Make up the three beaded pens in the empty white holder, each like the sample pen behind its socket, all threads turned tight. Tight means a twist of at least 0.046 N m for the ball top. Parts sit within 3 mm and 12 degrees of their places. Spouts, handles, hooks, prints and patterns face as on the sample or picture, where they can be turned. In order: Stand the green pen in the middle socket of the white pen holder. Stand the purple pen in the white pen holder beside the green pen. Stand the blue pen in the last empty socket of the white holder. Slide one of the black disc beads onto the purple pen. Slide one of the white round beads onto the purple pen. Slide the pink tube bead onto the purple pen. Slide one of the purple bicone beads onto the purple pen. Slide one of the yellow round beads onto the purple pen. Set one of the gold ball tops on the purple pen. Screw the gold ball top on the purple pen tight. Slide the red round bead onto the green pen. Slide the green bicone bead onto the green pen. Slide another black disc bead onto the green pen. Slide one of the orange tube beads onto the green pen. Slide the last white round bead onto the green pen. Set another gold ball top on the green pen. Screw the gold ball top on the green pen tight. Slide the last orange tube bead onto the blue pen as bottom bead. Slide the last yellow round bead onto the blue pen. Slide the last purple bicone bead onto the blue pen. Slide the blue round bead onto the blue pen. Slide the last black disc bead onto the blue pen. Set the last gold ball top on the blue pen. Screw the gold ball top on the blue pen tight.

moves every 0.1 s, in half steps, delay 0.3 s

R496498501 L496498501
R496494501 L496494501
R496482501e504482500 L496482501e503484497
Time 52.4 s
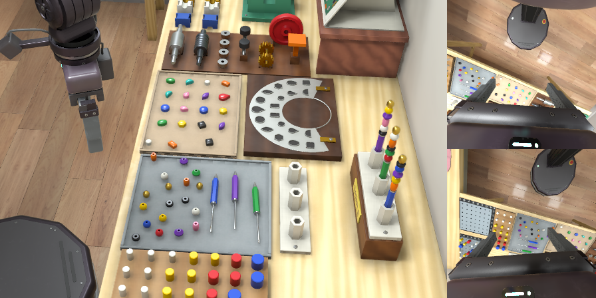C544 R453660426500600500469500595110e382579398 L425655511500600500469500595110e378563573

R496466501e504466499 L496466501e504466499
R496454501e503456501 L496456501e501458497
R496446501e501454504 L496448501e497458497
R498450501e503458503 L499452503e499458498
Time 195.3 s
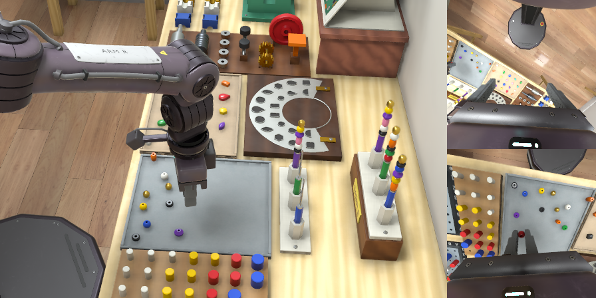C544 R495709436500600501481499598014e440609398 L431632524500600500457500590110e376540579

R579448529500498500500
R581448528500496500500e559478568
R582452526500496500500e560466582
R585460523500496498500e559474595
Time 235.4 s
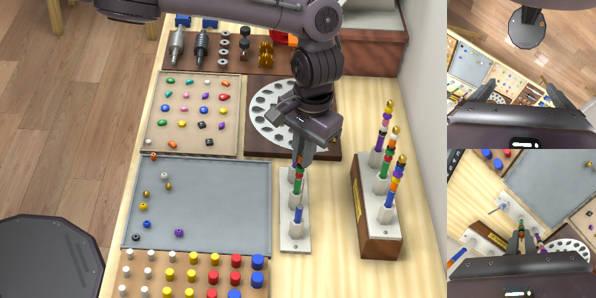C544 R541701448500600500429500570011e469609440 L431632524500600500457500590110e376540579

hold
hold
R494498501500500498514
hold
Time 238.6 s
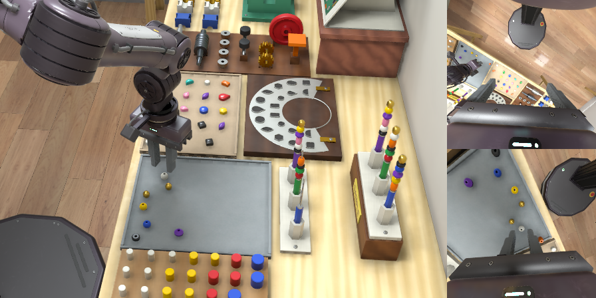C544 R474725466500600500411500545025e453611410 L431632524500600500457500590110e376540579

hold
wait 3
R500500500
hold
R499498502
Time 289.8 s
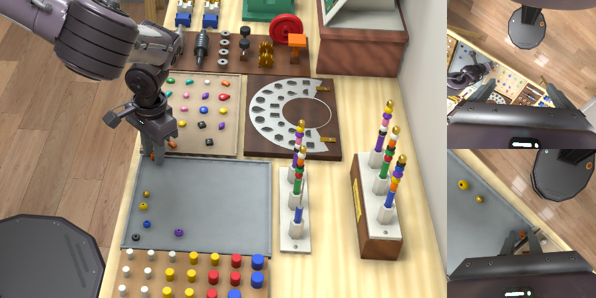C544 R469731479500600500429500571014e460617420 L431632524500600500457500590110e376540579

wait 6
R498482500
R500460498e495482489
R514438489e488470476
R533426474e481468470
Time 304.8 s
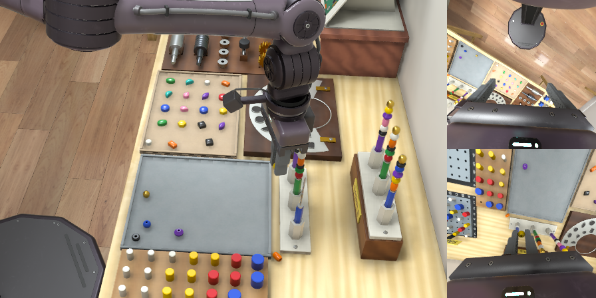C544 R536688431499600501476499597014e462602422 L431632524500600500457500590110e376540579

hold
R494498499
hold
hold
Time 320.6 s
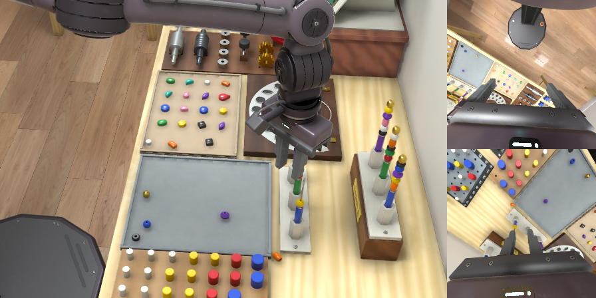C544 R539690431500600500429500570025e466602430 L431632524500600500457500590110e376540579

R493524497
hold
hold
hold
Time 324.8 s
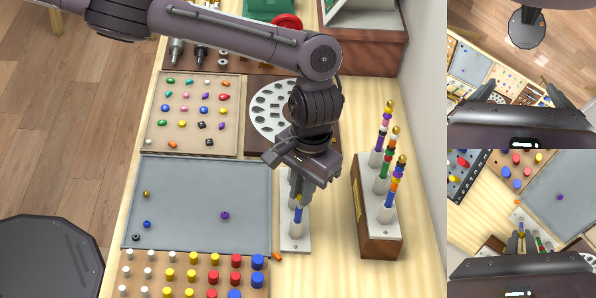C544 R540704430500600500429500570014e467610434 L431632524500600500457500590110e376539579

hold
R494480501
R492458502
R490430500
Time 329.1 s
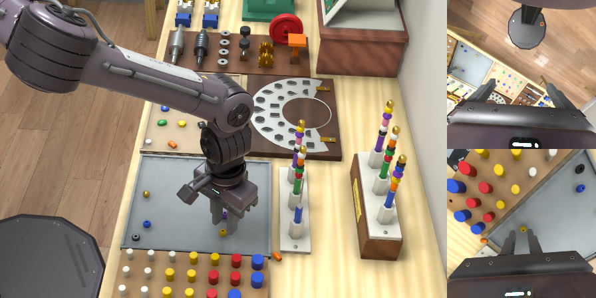C544 R507721428502600501418501557018e448610405 L431632524500600500457500590110e377539579

R520494489503464495500
R520496489503464493500
R518496490501464494500
R518496488501464496500
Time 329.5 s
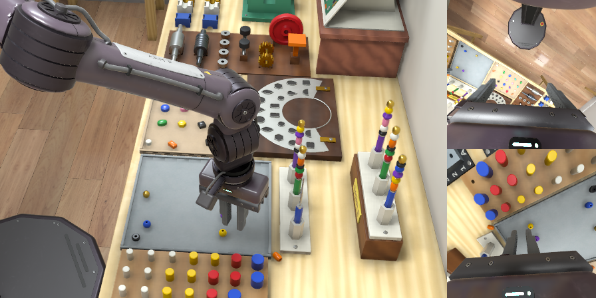C544 R512720426505600503406503535018e448609405 L431632524500600500457500590110e377539579

R518494490501464496500
R518494490501464494500
R520496489503464493500
R520496487501464496500
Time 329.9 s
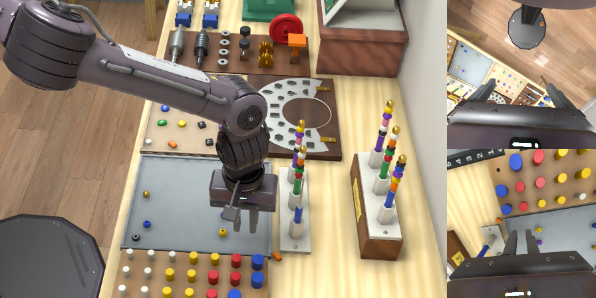C544 R517719423507600506401507508018e449609406 L431632524500600500457500590110e376539579

R516496488501466496500
R518494490501466494500
R518496490501464494500
R519498492503464495500e517516519
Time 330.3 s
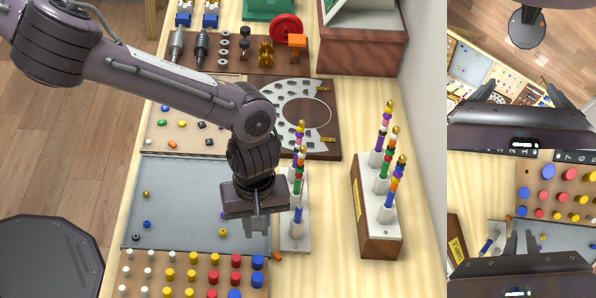C544 R522719420509599510403511477018e451609408 L431632524500600500457500590110e376539579

R520502489501464496500
R522512491501464496500
R523520495501466496500
R520528497501476496500
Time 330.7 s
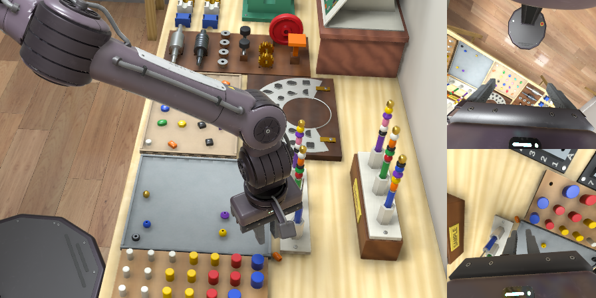C544 R526719418509599513412514454018e454612411 L431632524500600500457500590110e376539579

R515528501501486496500
R507516503
hold
R496498501500500500500
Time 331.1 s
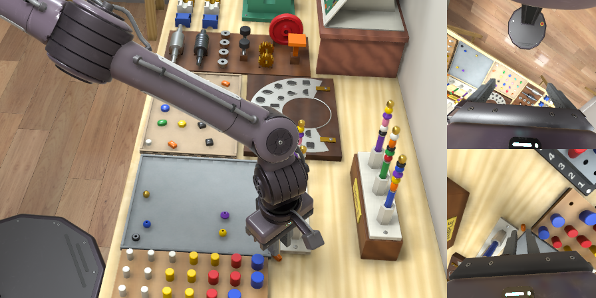C544 R532726417509598516423517438018e459617419 L431632524500600500457500590110e376539579

hold
hold
hold
R496498499
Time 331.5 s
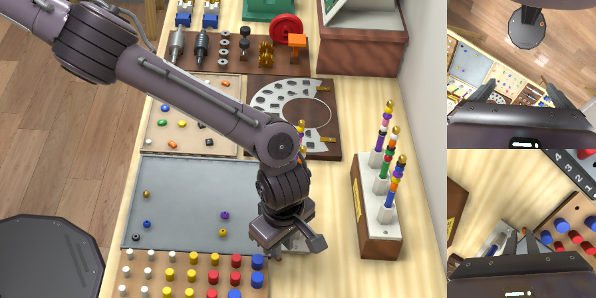C544 R532727417509598517424517438018e460618420 L431632524500600500457500590110e376539579

R495502497
R493506497
R494508499
R496508501
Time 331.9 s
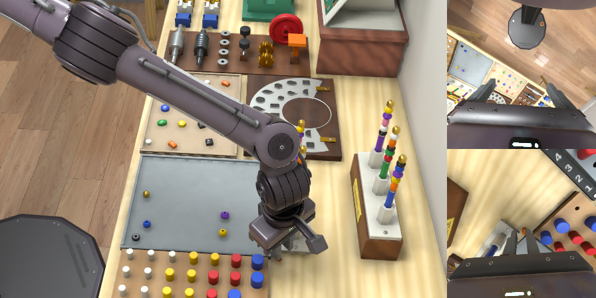C544 R532727417509598517424517438018e460618420 L431632524500600500457500590110e376539579

R496508501
R496508501
R496508501
R496506501
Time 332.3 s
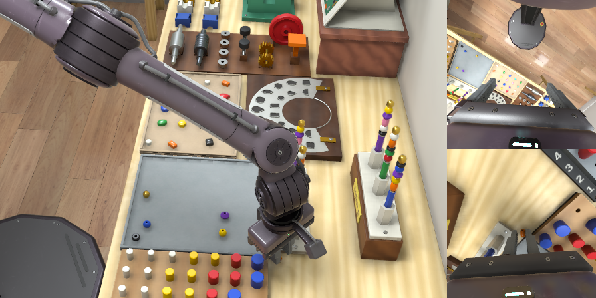C544 R532730416509598517424517438018e460620421 L431632524500600500457500590110e376539579

R496506501
R494504501
R497500503
R497496503
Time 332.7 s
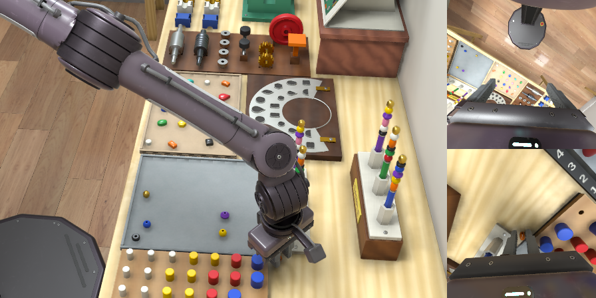C544 R532732416509598517424517438018e460622422 L431632524500600500457500590110e376539579

hold
hold
hold
hold
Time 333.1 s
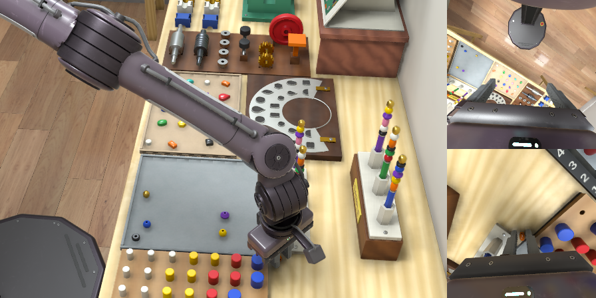C544 R532732417509598517424517438018e460622422 L431632524500600500457500590110e376539579

hold
R496498501500500500497
hold
R494498501
R493500504
R493502504
R493502504500500500494
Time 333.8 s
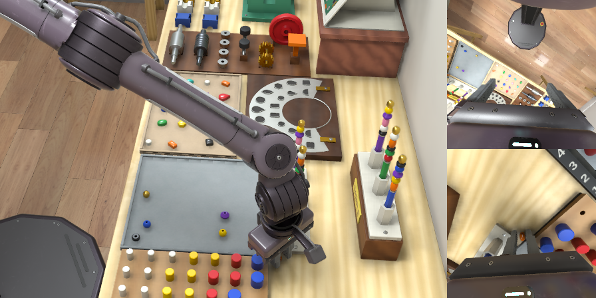C544 R532732417508598517424517438018e460622422 L431632524500600500457500590110e376539579

hold
hold
hold
hold
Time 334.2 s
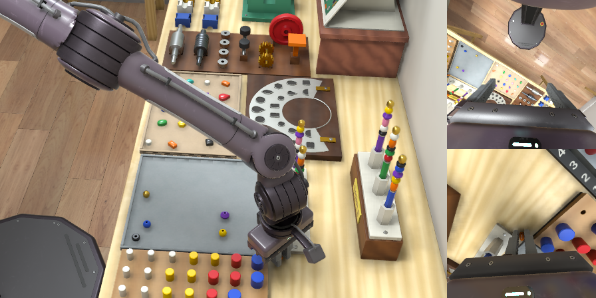C544 R532732417509598517424518438012e460622422 L431632524500600500457500590110e376539579

R492486502
R490472502499498502500
R469466517495496503500
R443470538492490508500
R442478550489484513500
R455492554487482515500
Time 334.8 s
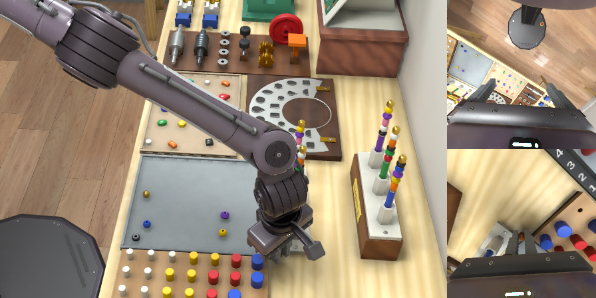C544 R531729417508598516424516437012e458617418 L431632524500600500457500590110e376539579

R471508544489486513500
R482518527492490510500
R488522511
R492520502
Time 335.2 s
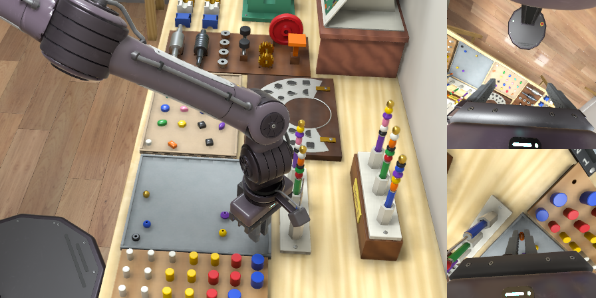C544 R520726428498600508431504428012e459613418 L431632524500600500457500590110e376539579

R496512499
hold
hold
hold
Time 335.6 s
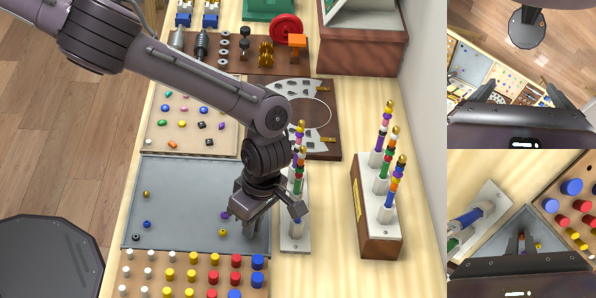C544 R518731430494600505433500426012e461616421 L431632524500600500457500590110e376539579

hold
hold
hold
R499498502500500500507
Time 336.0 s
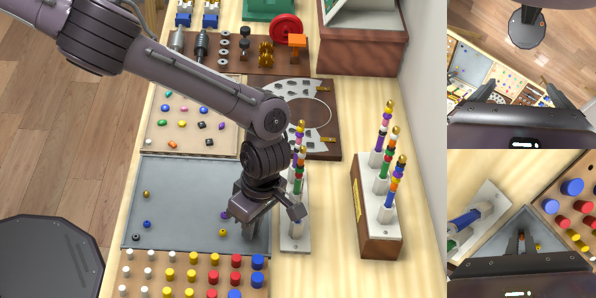C544 R518731430494600505433500426012e461616421 L431632524500600500457500590110e376539579

hold
hold
hold
hold
hold
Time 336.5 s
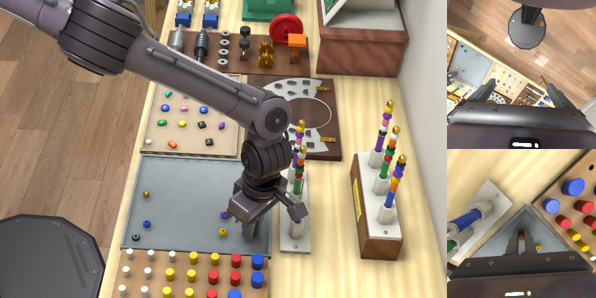C544 R519731430494600505433499426012e461616422 L431632524500600500457500590110e376539579

R492498502505500503500
R489500507511500510500
R488500509514500515500
R488502511514500515500
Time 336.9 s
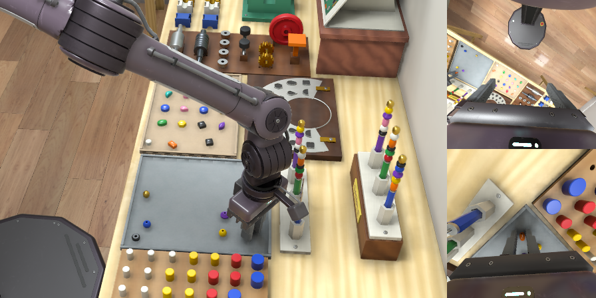C544 R518731430493600507433500426019e461616422 L431632524500600500457500590110e376539579

R490500509511500512500
hold
R494498501500500500490
hold
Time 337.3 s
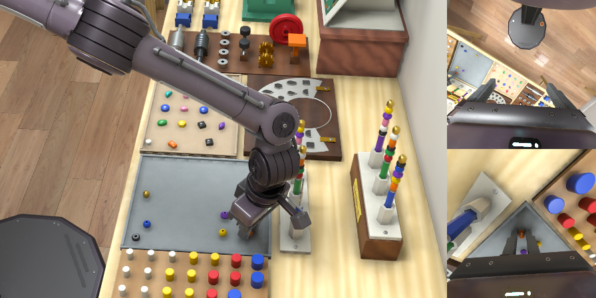C544 R517732432483597515433500426019e464620428 L431632524500600500457500590110e376539579

hold
hold
hold
hold
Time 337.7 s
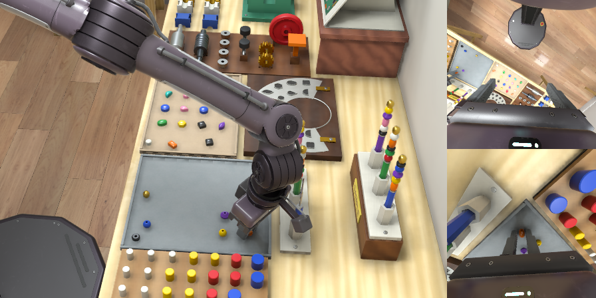C544 R516732432482597516433500426012e464621428 L431632524500600500457500590110e376539579

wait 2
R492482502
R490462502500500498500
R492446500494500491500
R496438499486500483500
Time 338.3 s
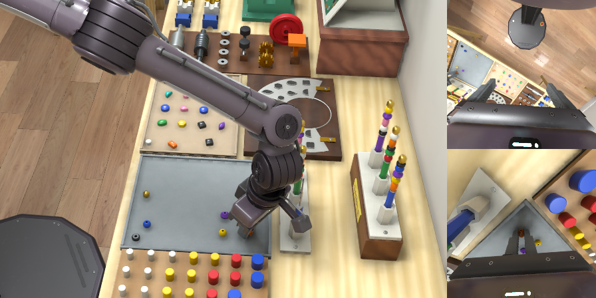C544 R516731432482597516433500426011e464619427 L431632524500600500457500590110e376539579

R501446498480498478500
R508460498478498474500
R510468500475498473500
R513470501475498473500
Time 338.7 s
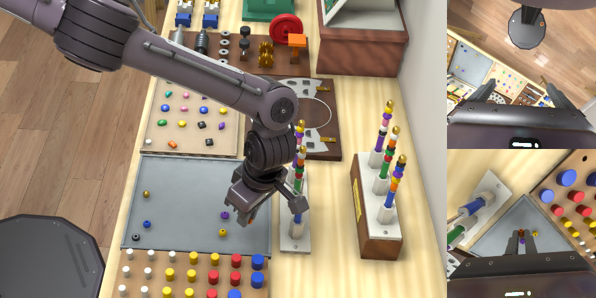C544 R516720432491599509433501425012e457610415 L431632524500600500457500590110e376539579

R514470499476498475500
R512468497478498474500
R512468497477500472500
R512466497475500473500
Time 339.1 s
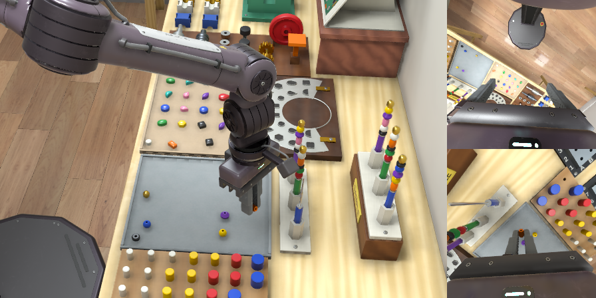C544 R519713431512599491435500424011e453606409 L431632524500600500457500590110e376539579

R510466498475498473500
R510466500477498472500
R512466499477498472500e502506501
R512466499475498473500e508510506
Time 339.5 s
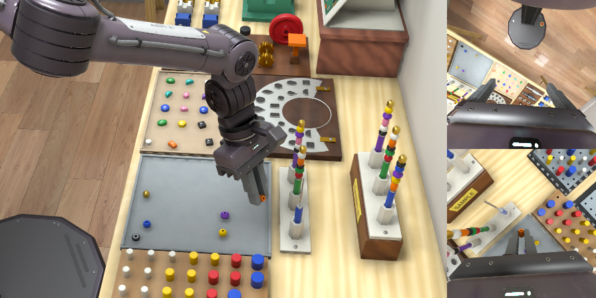C544 R523705431534590471436500423011e451606407 L431632524500600500457500590110e376539579

R510466500475498473500e513506511
R512464499475498473500
R514466499475500473500
R516468500477500472500
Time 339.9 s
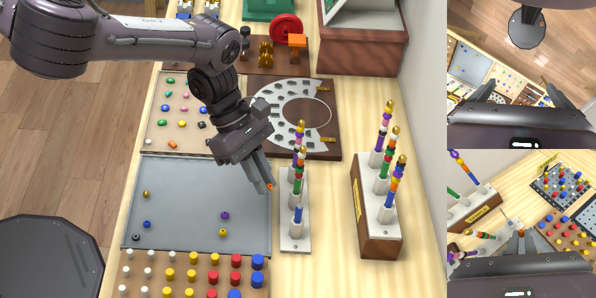C544 R525699430550576459437499423011e451607408 L431632524500600500457500590110e377539579

R520470499478498474500
R524472498476498475500
R531476499475498473500
R535480500478498474500
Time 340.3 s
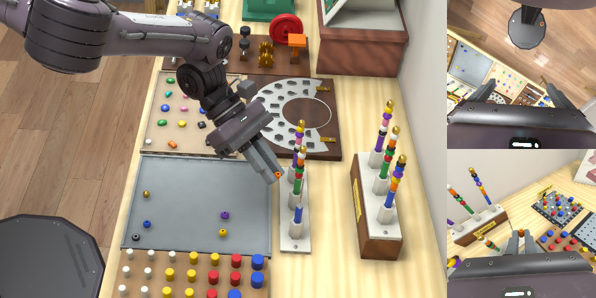C544 R529692430564556447437499422011e456607413 L431632524500600500457500590110e376540579

R531488501483500481500
R525494500489500486500e511518522
R512496499
hold
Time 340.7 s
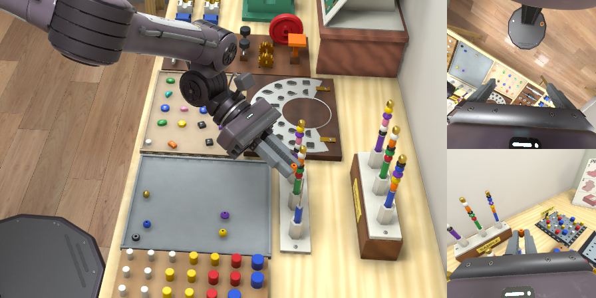C544 R537688430573533440438497422011e461611421 L431632524500600500457500590110e376540579

hold
hold
R497498503
hold
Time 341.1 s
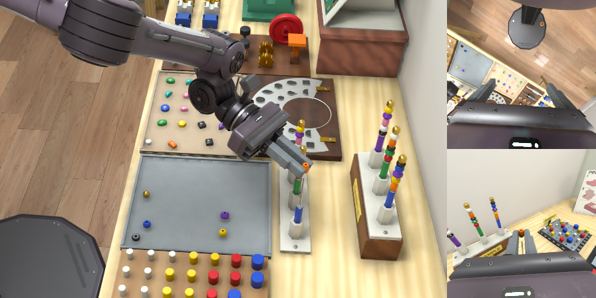C544 R540687429575528439438497422011e461612421 L431632524500600500457500590110e376539579

hold
hold
hold
R497502503
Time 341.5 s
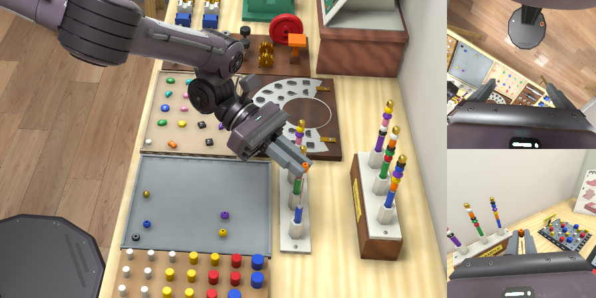C544 R540687430575528439438497422011e461612421 L431632524500600500457500590110e376539579

R497506503
R497508503
R497508503
R496508501
R496508501
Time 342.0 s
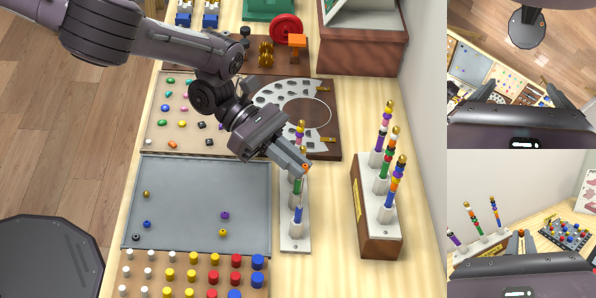C544 R540689430575528439438497422011e462613422 L431632524500600500457500590110e376539579

R496510501
R496510501
R497508503
R498504500
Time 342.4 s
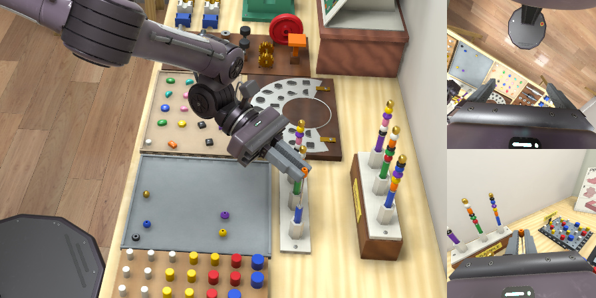C544 R540692430574528439438497422011e462614423 L431632524500600500457500590110e376539579

R498502500
hold
hold
R496496501
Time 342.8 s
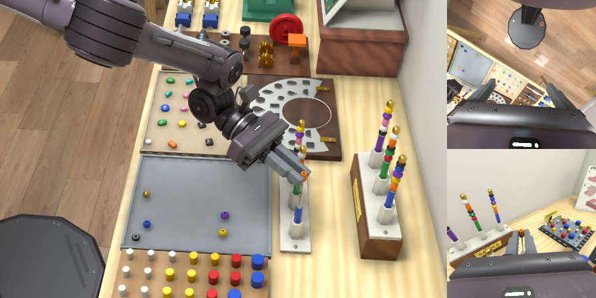C544 R540693430575528439438497422011e463614424 L431632524500600500457500590110e376539579

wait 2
R496502501
R496508501
R496518501
R496528501
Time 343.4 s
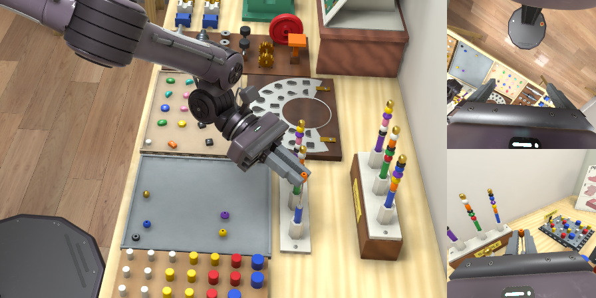C544 R540694430575528439438497422011e463615424 L431632524500600500457500590110e376539579

R498536500
R498538500
R496536501
R496530501
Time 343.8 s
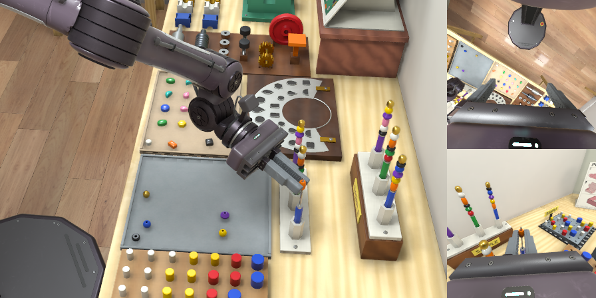C544 R540700430574528439438497422011e464617427 L431632524500600500457500590110e376539579

R497520503
R496512501
hold
hold
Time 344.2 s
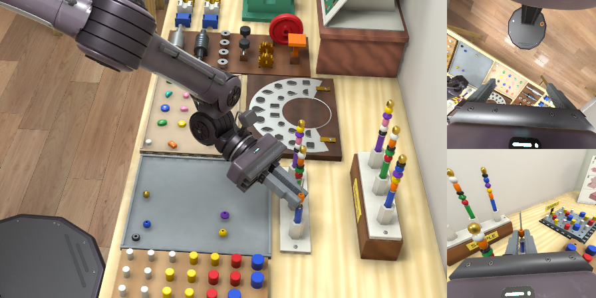C544 R540708430575528439438497422011e465621431 L431632524500600500457500590110e376539579

hold
R496500501
R496502501500500500514
R498502500
hold
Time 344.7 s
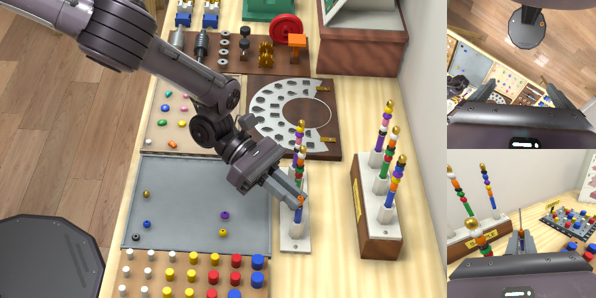C544 R540708430575528439438497422011e465622431 L431632524500600500457500590110e376539579

R496500501
hold
hold
R495496503
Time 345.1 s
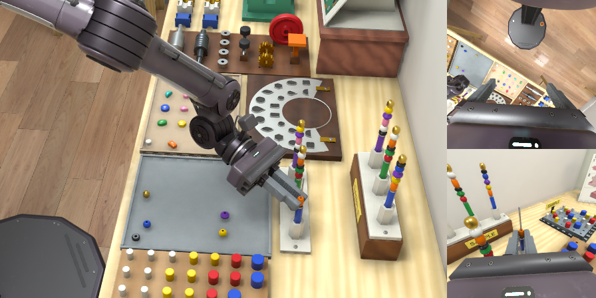C544 R540709430575528439438497422017e465622432 L431632524500600500457500590110e377539579

R482488512
R468484522502502500500
R460488522510510500500
R458494514518520500500e488532491
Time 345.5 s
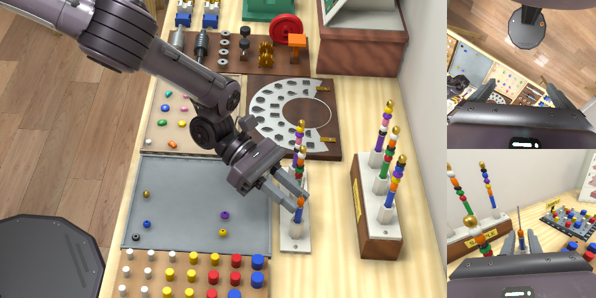C544 R540709430575528439438497422025e465622431 L431632524500600500457500590110e376539579

R462500505523524501500e484534493
R471504500525526500500e486530493
R476506495525528500500e494522499
R476506495525526500500
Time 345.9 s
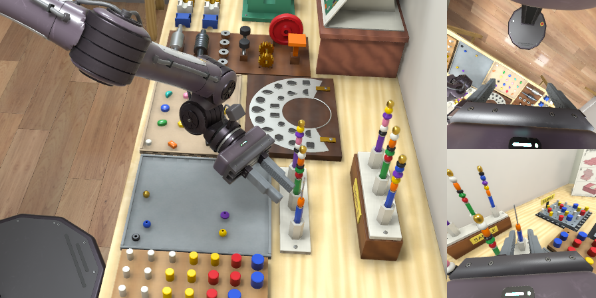C544 R531707434567536435429506430025e461628427 L431632524500600500457500590110e376539579

R481506496522524499500
R483506498520520499500e503496503
R483506498521518501500e515470513
R480504494523522501500e517464512
